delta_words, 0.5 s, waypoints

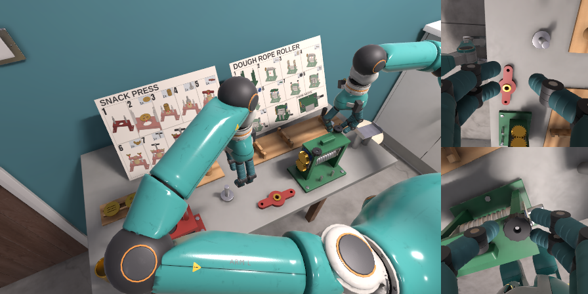R 351 560 554, -1 100 0, 99 1 10, 31, tips 0 -24 145, 12 24 147, -12 23 147. L 19 504 351, 0 100 -1, -41 1 91, 28, tips 0 23 145, 12 -22 147, -12 -22 147. Base. Camera 726, -4 75 66, 100 5 0

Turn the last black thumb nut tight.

R away 1 cw 7 close 26t500508500i500491500m500489500 L right 0 tipaway 0 open 1t500501500i500500500m500499500 B500500500
